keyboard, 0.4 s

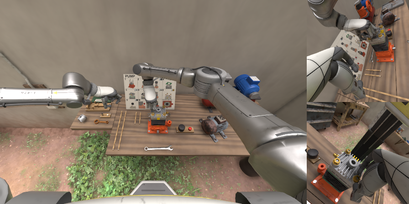R -4 565 454, 0 100 0, 14 0 -99, 15, tips 16 29 122, 18 73 124, 6 47 80, -11 44 71. L -232 503 414, 0 100 0, -79 0 -61, 13, tips 16 -30 122, 18 -72 123, 7 -47 80, -11 -43 71. Base. Head 0 49. Camera 781, 0 75 66, 100 0 0

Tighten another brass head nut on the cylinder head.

R> r1 s1 e1 x3 thumb 1 3 0 index 0 -4 0
